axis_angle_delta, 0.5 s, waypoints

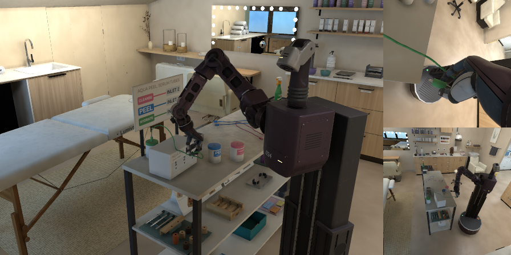R 234 -418 1065, 26 21 -94, -97 9 -25, 4, tips 12 30 104, 21 51 105, 1 42 105, -8 36 47, -18 35 42. Base. Camera 819 844 1713, -39 -85 -35, -91 42 0

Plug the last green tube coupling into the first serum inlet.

position: 6.3 -2.6 -2.0; rotation: -0.33 -0.58 0.75 24.3; gripper: 0.0; thumb: 0.3 1.8 -0.7; index: -0.2 -1.0 -0.4; middle: 0.3 -0.9 -0.5; ring: 0.0 0.0 0.0; little: 0.1 -0.1 0.1
base: 0.0 0.0 0.0
